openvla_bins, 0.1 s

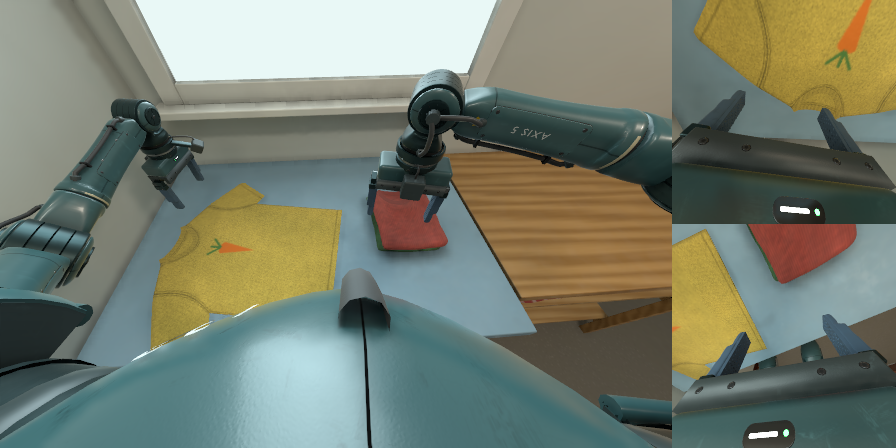R 126 -25 449, 0 62 79, 98 14 -11, 102. L -411 -95 627, -1 61 79, -10 79 -61, 102. Base. Head 5 52. Camera 565, 0 -62 -79

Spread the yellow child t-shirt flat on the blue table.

125 129 133 128 134 135 231 127 129 130 128 129 129 234 128 128 128 128 128
